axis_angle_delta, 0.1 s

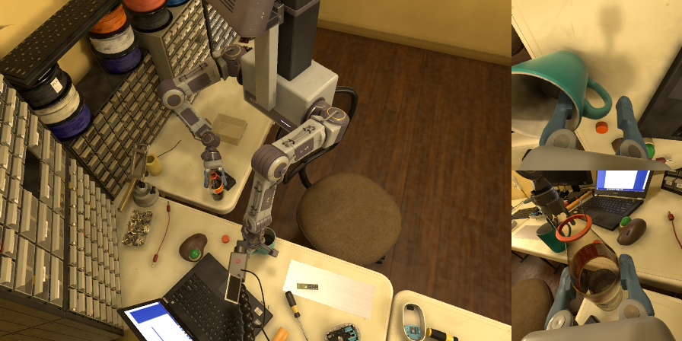R 343 -48 133, 57 73 -37, 79 -62 0, 58. L 411 231 64, 0 0 -100, 100 -8 0, 57. Base. Camera 683 548 1282, -36 -39 -85, -70 71 -2

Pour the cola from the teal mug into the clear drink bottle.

right position: 0.0 0.0 0.0; gripper: 5.2
left position: 0.0 0.0 -0.1; gripper: 2.1
base: 0.0 0.0 0.0
